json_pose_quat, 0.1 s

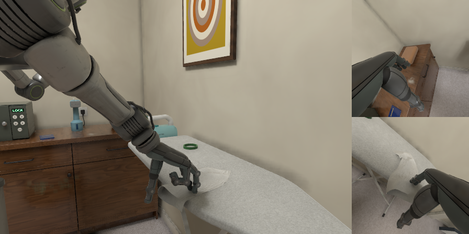R 94 -557 897, 0 -1 -100, 73 -68 0, 114, tips 17 -13 147, 28 124 149, 8 126 149, -12 48 79, -25 47 71. L 729 265 1195, 0 0 -100, -100 0 0, 114, tips 18 13 147, 25 -124 148, 5 -124 149, -15 -125 145, -33 -123 122. Camera -483 -795 1205, 92 35 -15, 35 -93 -1
{"right": {"position": [0.094, -0.557, 0.897], "rotation": [0.003, 0.917, 0.398, -0.002], "gripper": 0.114, "thumb": [0.017, -0.013, 0.147], "index": [0.028, 0.124, 0.149], "middle": [0.008, 0.126, 0.149], "ring": [-0.012, 0.048, 0.079], "little": [-0.025, 0.047, 0.071]}, "left": {"position": [0.729, 0.265, 1.195], "rotation": [0.000, 0.707, -0.707, -0.001], "gripper": 0.114, "thumb": [0.018, 0.013, 0.147], "index": [0.025, -0.124, 0.148], "middle": [0.005, -0.124, 0.149], "ring": [-0.015, -0.125, 0.145], "little": [-0.033, -0.123, 0.122]}}

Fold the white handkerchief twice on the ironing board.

{"right": {"position": [0.086, -0.558, 0.895], "rotation": [-0.001, 0.914, 0.406, -0.004], "index": [0.029, 0.125, 0.148], "middle": [0.007, 0.122, 0.149], "ring": [-0.012, 0.048, 0.078], "little": [-0.025, 0.047, 0.070]}}
